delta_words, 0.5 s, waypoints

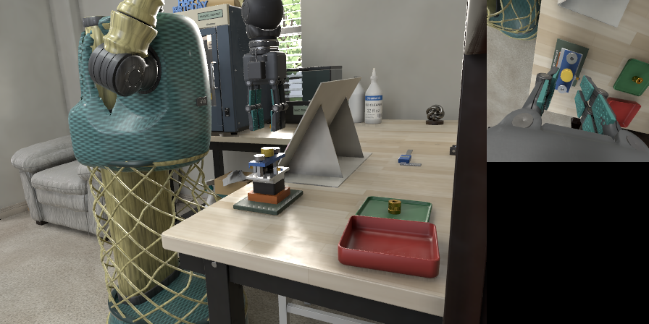R 47 104 815, 0 100 0, 86 0 -50, 40. Camera 1054, -1 23 97, 100 6 0

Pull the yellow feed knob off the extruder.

R left 2 down 59 away 2
